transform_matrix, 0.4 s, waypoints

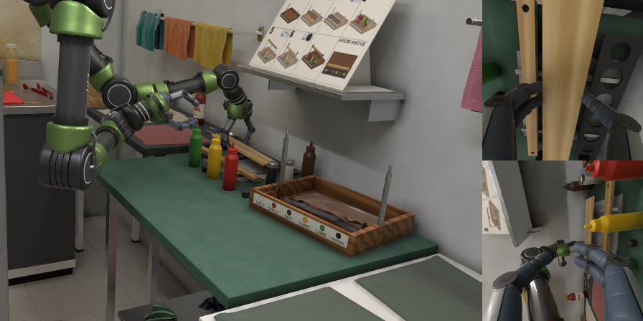R 480 -2 205, 99 0 -14, -14 0 -99, 34, tips 0 -26 146, 12 24 147, -12 25 146. L 703 88 72, -1 0 -100, 100 3 -1, 55, tips 0 36 145, 12 -36 146, -12 -36 146. Base. Camera -253 -1380 532, 53 80 -28, 84 -53 10
right matrix: -0.005 -0.137 0.991 0.480 -1.000 0.000 -0.005 -0.002 0.001 -0.991 -0.137 0.205; gripper: 0.034; thumb: 0.000 -0.026 0.146; index: 0.012 0.024 0.147; middle: -0.012 0.025 0.146
left matrix: -0.032 0.999 -0.011 0.703 0.999 0.032 -0.002 0.088 -0.002 -0.011 -1.000 0.072; gripper: 0.055; thumb: 0.000 0.036 0.145; index: 0.012 -0.036 0.146; middle: -0.012 -0.036 0.146
base: 0.000 0.000 0.000

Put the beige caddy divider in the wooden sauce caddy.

right matrix: -0.005 -0.137 0.991 0.480 -1.000 0.000 -0.005 -0.002 0.000 -0.991 -0.137 0.205; middle: -0.012 0.025 0.147
left matrix: -0.007 0.993 -0.119 0.614 1.000 0.007 0.001 0.091 0.002 -0.119 -0.993 0.191; gripper: 0.040; thumb: 0.000 0.022 0.143; index: 0.012 -0.023 0.144; middle: -0.012 -0.023 0.144
